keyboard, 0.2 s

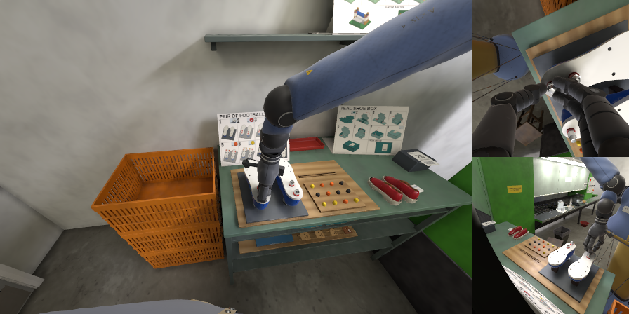R 103 490 371, 0 100 0, 31 0 95, 10, tips 0 -18 177, 15 14 179, -15 16 178. Base. Camera 639, 0 64 77, 100 0 0

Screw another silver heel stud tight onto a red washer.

> w1 e19 x2 index 0 3 0 middle 0 -3 0
